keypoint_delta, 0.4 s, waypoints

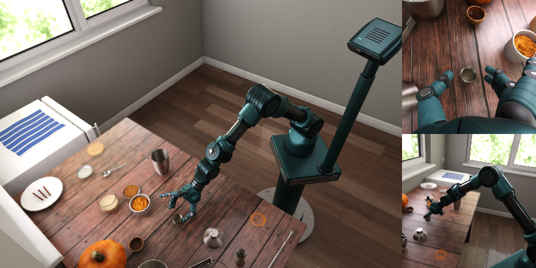R -148 1116 632, -56 73 -40, -68 -12 73, 65, tips 0 -43 145, 35 103 129, 12 41 147, -12 41 147, -35 103 129. Camera 1988, -3 71 71, 100 4 0

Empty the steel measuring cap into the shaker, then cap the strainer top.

R493533500496499504503500496t500503500i500500501m500497500r500497500l500501500
